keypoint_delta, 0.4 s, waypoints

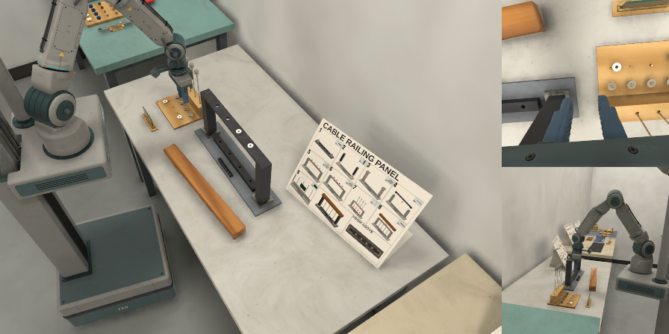R -257 1044 1200, 0 100 0, -52 0 85, 30. Base. Camera 1220, 0 77 63, 100 0 0

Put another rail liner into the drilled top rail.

R426580600500499500500499500 B500500500
